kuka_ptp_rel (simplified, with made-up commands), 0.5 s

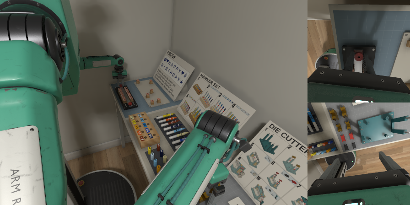R joints -3 60 -6 122 60 -98 31, 404 -424 267, 0 0 -100, 0 -100 0, 110. L joints -15 34 16 86 37 -82 67, 353 589 35, 0 0 -100, 99 -12 0, 24. Torso joints 881. Base. Camera 187 -626 740, 28 76 -59, 94 -34 1

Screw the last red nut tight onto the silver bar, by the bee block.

L: PTP_REL {A1 -2.39, A2 11.67, A3 -12.29, A4 -0.07, A5 10.58, A6 8.64, A7 -50.43}
L: GRIP(0.0)
